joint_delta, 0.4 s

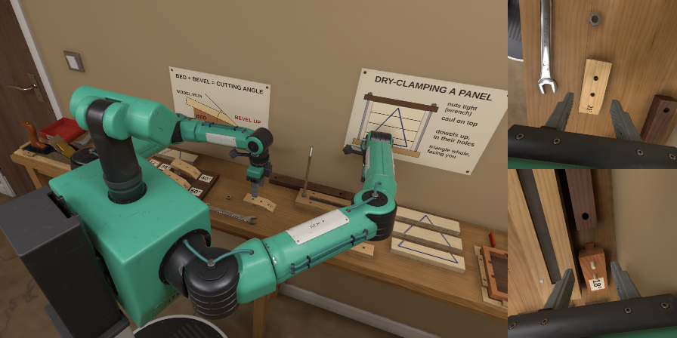R joints 94 24 -99 51 -83 82 -88, 802 -246 85, 6 3 -100, 91 41 7, 54. L joints 77 23 -76 105 80 -101 9, 530 35 79, 0 -1 -100, 94 34 0, 54. Torso joints 599. Base. Camera -155 -550 885, 59 52 -62, 68 -74 2

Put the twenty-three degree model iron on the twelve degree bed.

R500497500498500500501500 L500503501501500500498500 B500500500
